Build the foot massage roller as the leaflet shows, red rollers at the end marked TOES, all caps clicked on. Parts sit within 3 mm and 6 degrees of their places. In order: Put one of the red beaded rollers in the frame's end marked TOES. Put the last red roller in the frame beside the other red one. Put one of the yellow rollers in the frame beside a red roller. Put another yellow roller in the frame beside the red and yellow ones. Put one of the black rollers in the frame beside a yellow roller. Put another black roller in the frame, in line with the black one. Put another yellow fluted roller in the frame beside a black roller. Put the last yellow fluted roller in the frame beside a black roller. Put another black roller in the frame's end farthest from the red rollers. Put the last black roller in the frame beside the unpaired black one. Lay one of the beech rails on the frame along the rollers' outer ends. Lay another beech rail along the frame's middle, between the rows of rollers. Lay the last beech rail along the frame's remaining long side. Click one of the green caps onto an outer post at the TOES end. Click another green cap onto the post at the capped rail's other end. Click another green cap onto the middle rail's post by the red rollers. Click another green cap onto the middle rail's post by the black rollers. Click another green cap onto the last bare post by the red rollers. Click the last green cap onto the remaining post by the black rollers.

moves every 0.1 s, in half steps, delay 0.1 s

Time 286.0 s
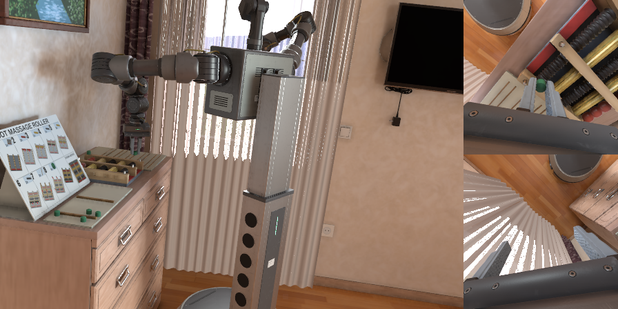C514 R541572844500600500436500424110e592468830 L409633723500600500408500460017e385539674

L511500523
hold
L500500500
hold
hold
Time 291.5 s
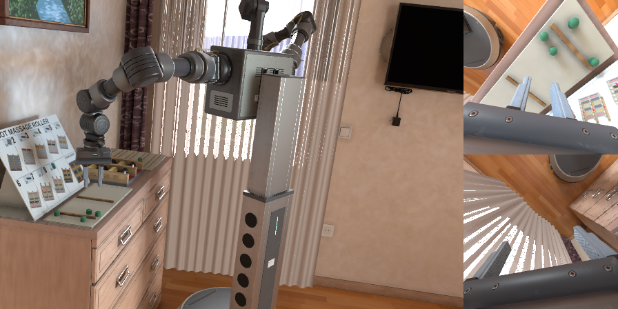C514 R541572844500600500436500424110e592468831 L397635601500600500408500460034e440528577

L506530458
L502530482
L500516494
hold
hold
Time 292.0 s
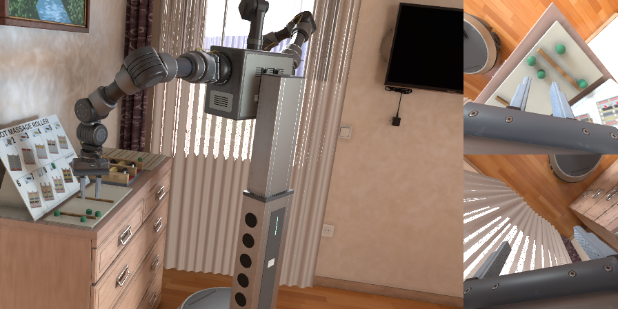C514 R541572844500600500436500424110e592468831 L398640593500600500408500460034e440528577

hold
hold
L497516500
L497532500
L496548501
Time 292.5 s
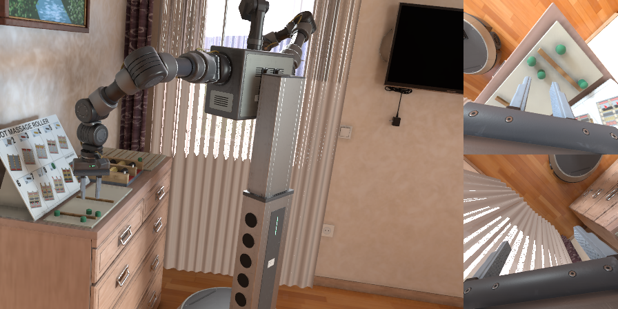C514 R541572844500600500436500423110e592468831 L398641593500600500408500460034e439528578

L499554501
L499548501
L500532500e467504518
L500516500
hold
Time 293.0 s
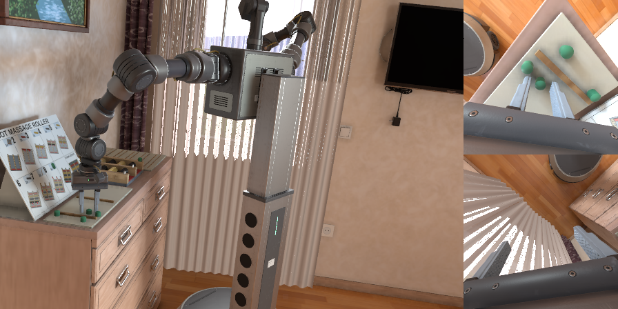C514 R541572844500600500436500423110e592468831 L397653594500600500408500460034e431531582

hold
L500500500500500500466
L500500500
hold
hold
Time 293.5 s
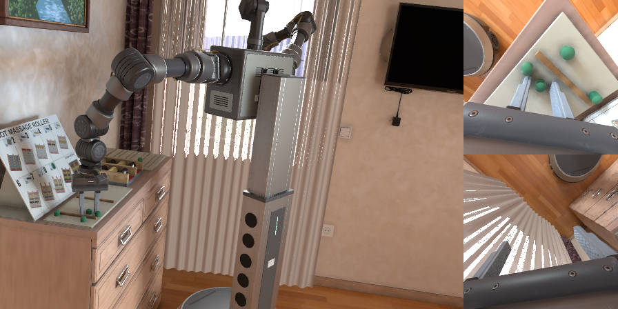C514 R541572844500600500436500424110e592468831 L397653593500600500408500460024e430531583

hold
hold
L501496499
L500480500
L500458503
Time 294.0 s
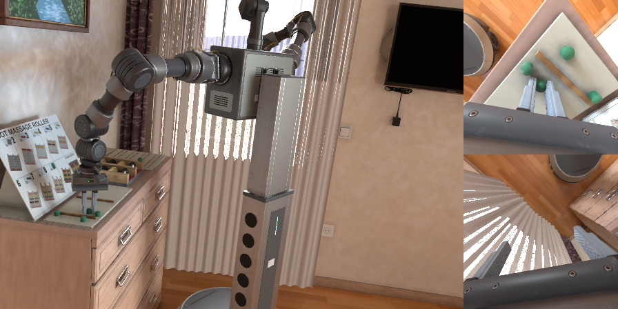C514 R541572844500600500436500424110e592468831 L398653593500600500408500460017e430531583

L498430510
L497412520
L488424554
L480452589e480504508
L472476611e452518525
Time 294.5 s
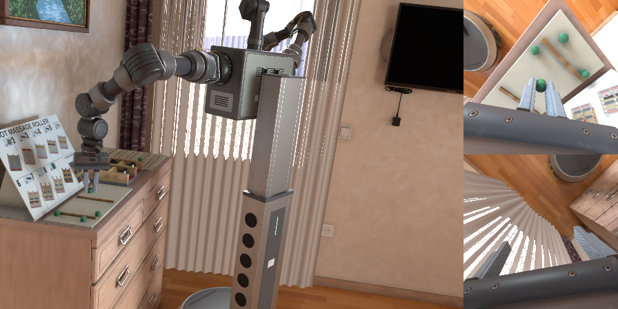C514 R542572844500600500436500424110e592468831 L396636601500600500409500460017e438526578

L467488618
L472496617
L473498616
L472500614
L467500616
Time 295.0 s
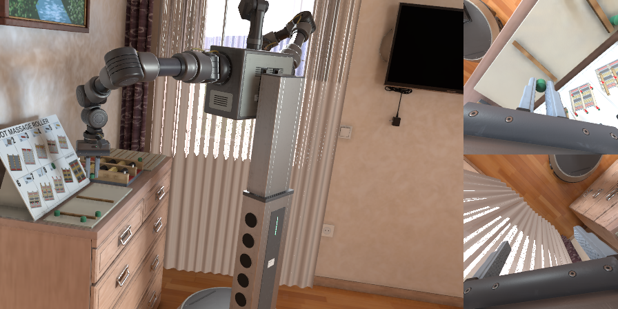C514 R541572844500600500436500423110e592468831 L388633633500600500408500460017e418531592

L465500613
L460500611
L456500610
L453500607
L450500607
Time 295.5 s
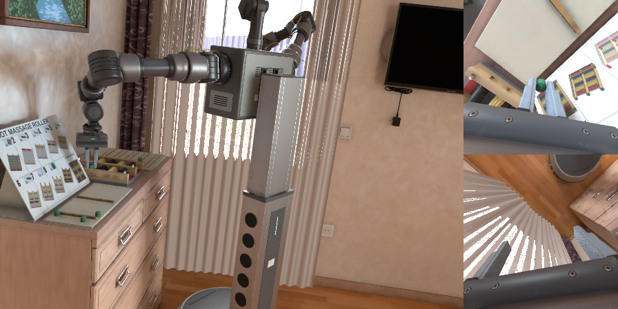C514 R541572844500600500436500423110e592468831 L378633659501600500408500460017e402534608

L448500607e446508603
L446500605e453504604
L443500602e460502606
L442500601
L441500602
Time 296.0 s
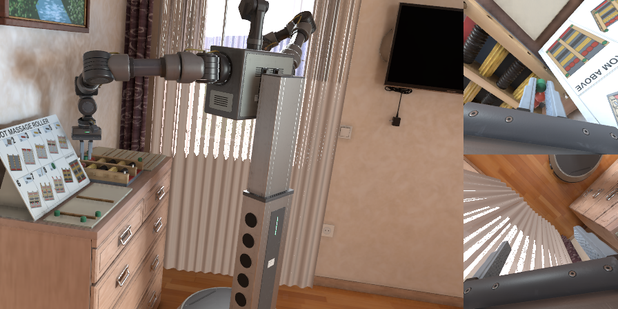C514 R541572844500600500436500424110e592468831 L364634686501600500408501460017e389536635

L442500598
L445500593
L455500574
L470500552
L484500524
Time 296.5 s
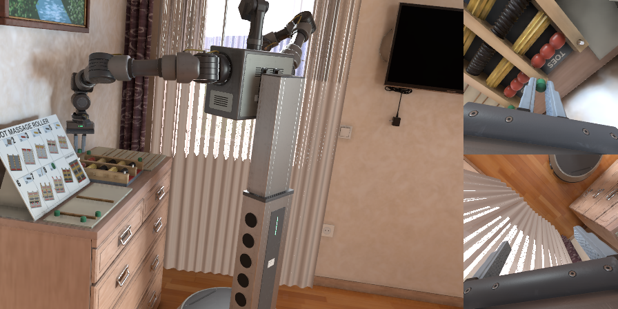C514 R541572844500600500436500424110e592468831 L351634709501600500408501460017e385539663

L494500506
hold
hold
hold
L503506500
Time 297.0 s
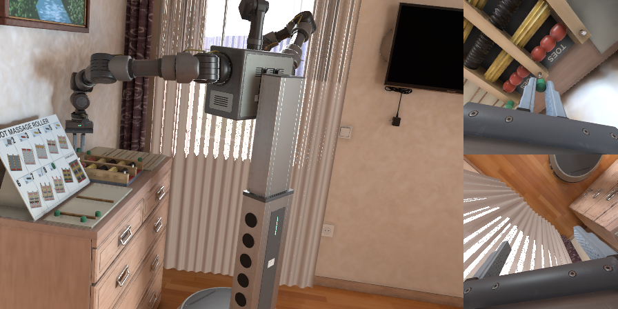C514 R541572844500600500436500423110e592468831 L350634710500600500408500460017e385539668

L504514499
L503524497
L500530497
L499532499
L500532500
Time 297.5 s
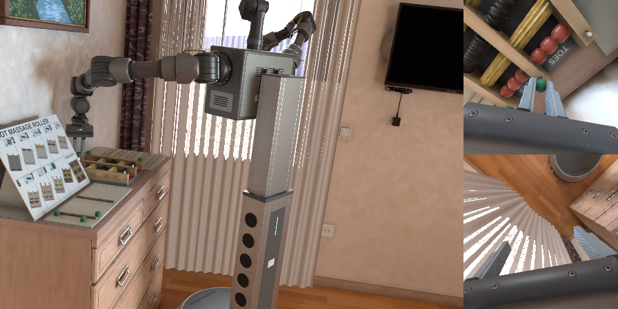C514 R541572844500600500436500424110e592468831 L350639710500600500408500460017e385542668

L501528501501500501500
L500524500
L500518500
L500516500
L500506500e497494503
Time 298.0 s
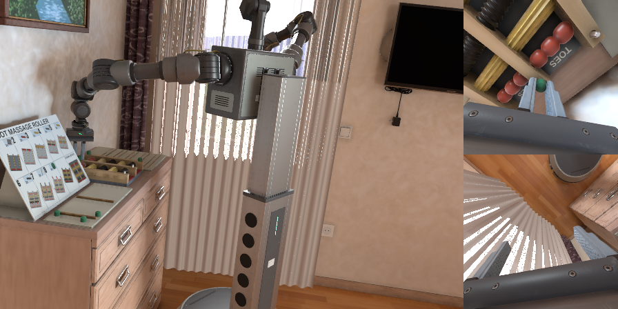C514 R542572844500600500436500423110e592468831 L350642710499600500409499459017e386545669

L500496500
L500492500
hold
hold
hold
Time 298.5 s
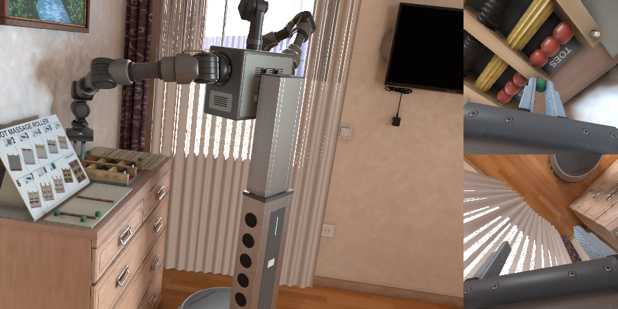C514 R541572844500600500436500424110e592468831 L350642710500600500408500460017e385544669

hold
L500492500500500500511
hold
hold
hold
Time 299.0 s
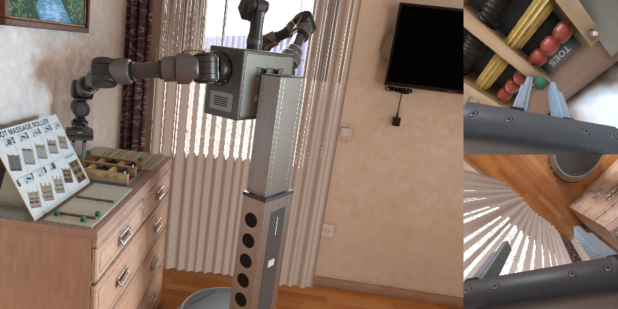C514 R541572844500600500436500424110e592468831 L350641710500600500409500460028e385543668

L500492500
L500476500
L513466485500500500506
L536470457499502499500
L553482431500504500500
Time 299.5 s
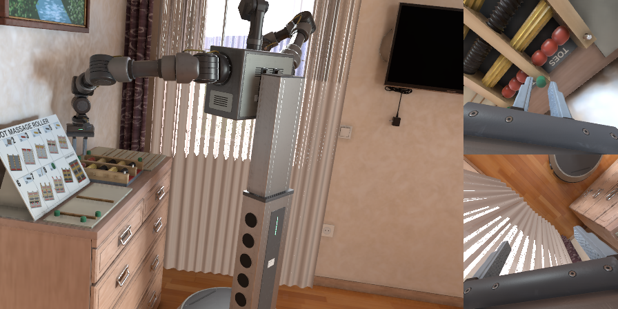C514 R541572845500600500436500423110e592468831 L352636708500600500408500460033e385541666

L565492417501506499500
L568500412501506499500
L566500410499506499500e521488398
L562500409499506499500e527488401
L558500407e531490406
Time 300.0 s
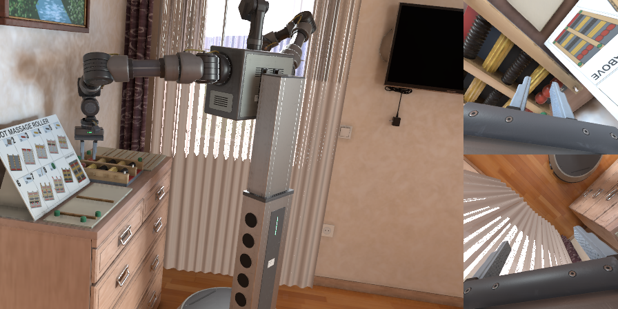C514 R541572844500600500436500424110e592468831 L370635684500600500406500465034e389537634

L554500403501504499500
L548500400501506499500
L545500397499508499500
L544500396499508499500
L541500399500506500500
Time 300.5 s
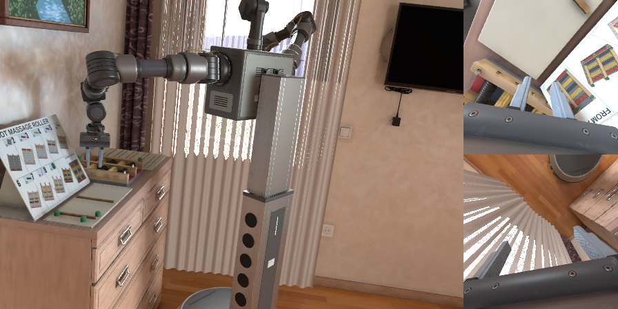C514 R541572844500600500436500424110e592468831 L381635661500600500405500470034e398535614

L540500397500506500500
L538500396500508500500
L537500394500508500500
L535500396500506500500
L537500394499506499500
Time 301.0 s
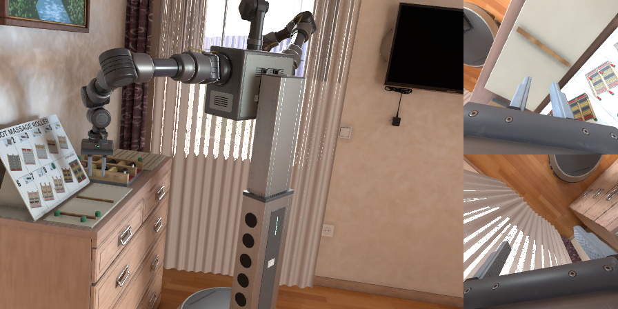C514 R541572844500600500436500424110e592468831 L391635635500600500403500476034e416532593

Re501500501 L537500394499508499500e580484444
L535500396500508500500
L535500396500506500500
L537500394500506500500
L532502401499506501500
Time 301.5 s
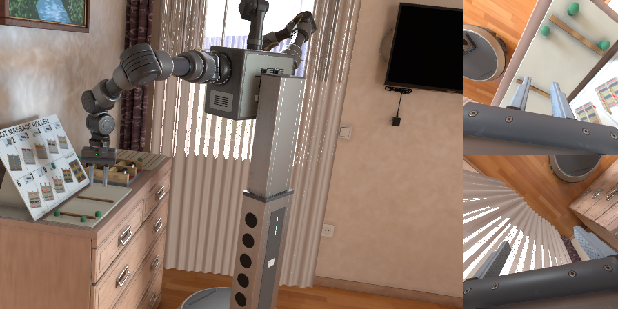C514 R541572844500600500436500424110e592468831 L400635608501600500402501482034e436527580

L529508413e550488479
L522516437500502500500e534498486
L513528462500502500500
L504528482
L500516494
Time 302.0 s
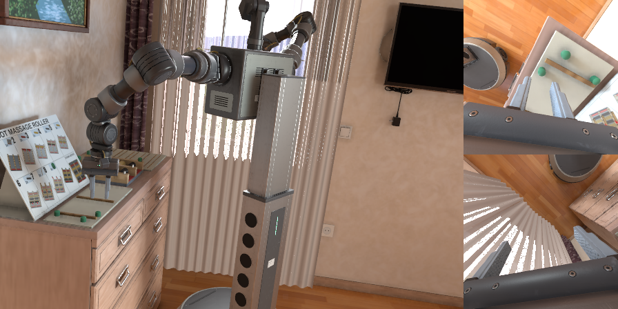C514 R541572844500600500436500424110e592468831 L406639591500600500401500485034e446524575

L500504500
hold
hold
hold
hold
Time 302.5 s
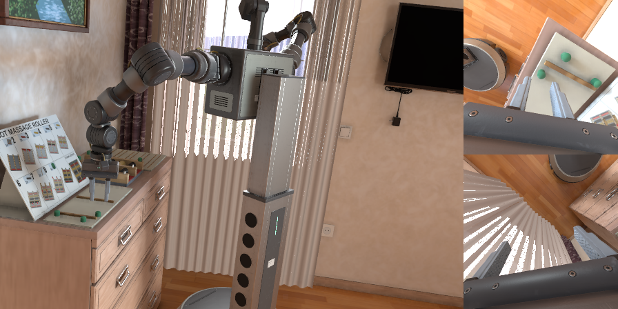C514 R541572844500600500436500424110e592468831 L406640590500600500401500485034e446525575

L499514501
L499530501
L497546503
L497554500
L499548501
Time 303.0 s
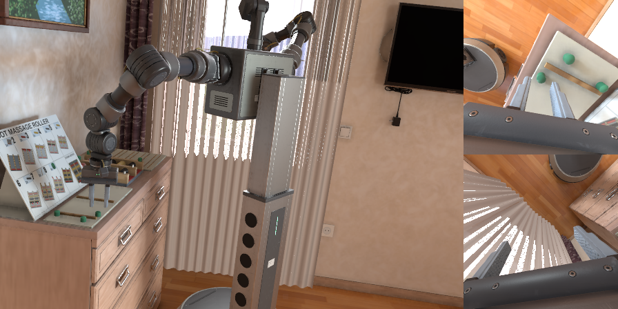C514 R541572844500600500436500423110e592468831 L406647591500600500401500485034e442527577

L500534500
L500516500
hold
hold
L501500499500500500466
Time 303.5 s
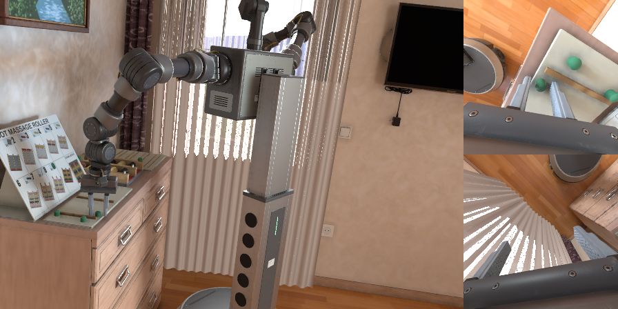C514 R541572844500600500436500424110e592468831 L406653591500600500401500485034e436530579

L500500500
hold
hold
L500496500
L501480501
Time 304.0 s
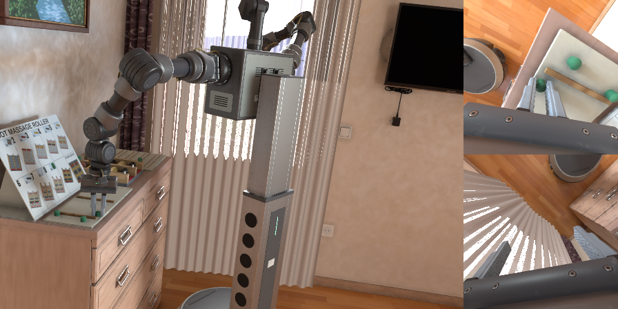C514 R541572844500600500436500424110e592468831 L406653591500600500401500485017e437530579

L501458501
L501430507
L498414521
L495426555
L492452592
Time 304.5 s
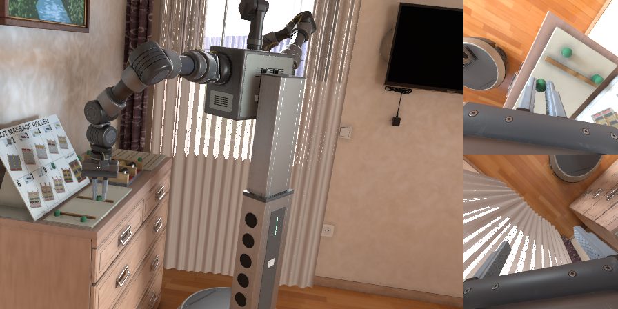C514 R541572844500600500436500424110e592468831 L406637596500600500401500485017e444523576

L490474613
L487488619e442522526
L487496619
L489498617
L491498617
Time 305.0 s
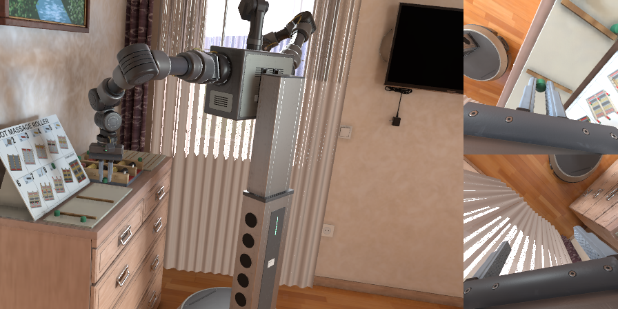C514 R541572844500600500436500424110e592468831 L403633622500600500401500485017e433527581

L493500619
L493500619
L496500619
L498500619
L505500617
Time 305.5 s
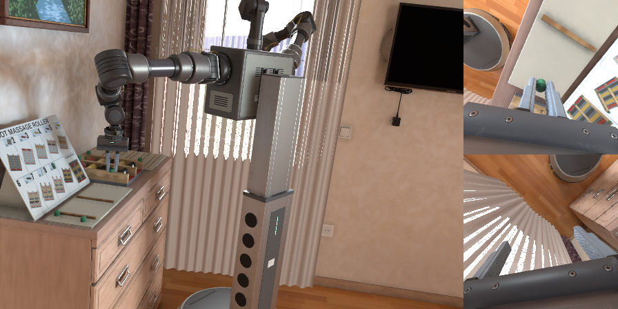C514 R541572844500600500436500423110e592468831 L401633656500600500401500485017e407535603

L510500616e426520605
L514500615e432514614
L515498616
L521498616501500499500
L525500612
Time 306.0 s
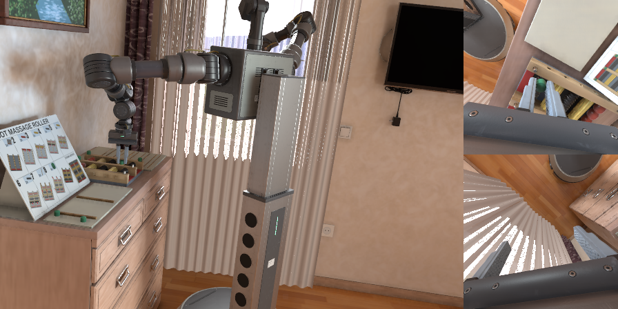C514 R541572844500600500436500424110e592468831 L404633686500600500401500485017e390539632

L527502602e469502620
L524500582e477490603
L518498558e488488576
L511498528e497500537
Le500500511
